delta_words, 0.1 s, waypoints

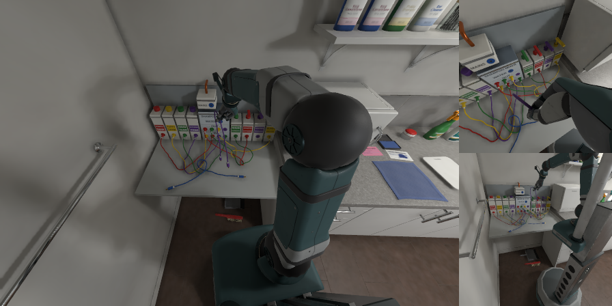R -49 429 568, -65 75 7, 67 54 51, 0, tips 15 43 124, 17 51 126, 6 45 63. Base. Head -10 49. Camera 1660, 0 76 65, 100 0 0

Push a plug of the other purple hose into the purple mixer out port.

R up 2 away 1 tipaway 0 open 1t503527487i504474487m500500500 B499500500 E499500
